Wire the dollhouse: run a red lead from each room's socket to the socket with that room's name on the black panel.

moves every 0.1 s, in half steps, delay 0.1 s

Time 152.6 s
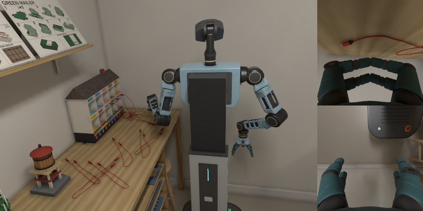C521 R628756641500600500404500527112t519434631i519566631m481566631r481434631e655661581 L479695733508567574401500511000t519508604i519494603m481494603r481506604e492667617

L531426505499542499500t500513504i500485506m500485506r500515505
L536436506497544500500t500504501r500507502
L537458507499546501500i500498501m500499501r500501501
L537480507499546501500t500498500i500501500m500501500r500499500
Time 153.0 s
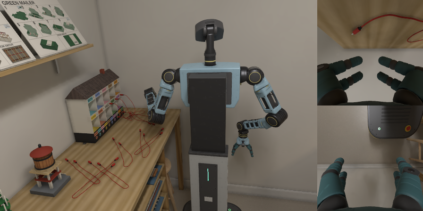C521 R628756640500600500404500527112t519434631i519566631m481566631r481434631e655661581 L485683734524568569406500533028t519523609i519478609m481477609r481522609e483664621

L538508506500546500500t500498500m500502500r500498500
L536530506499544499500t500498500i500502500m500502500
L531550502497540500500m500502500r500498500
L524560501499536501500t500499500e499498527
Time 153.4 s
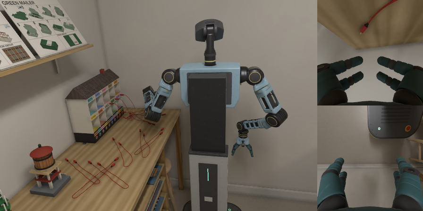C521 R628756641500600500404500527112t519434631i519566631m481566631r481434631e655661581 L491685735541569560417500556025t519520609i519479609m481479609r481521609e478661626

L517558500499528501500t500499500i500501500m500501500
L510548498500520500500m500501500r500499500
L507530498
Lt500499500i500501500m500501500r500499500
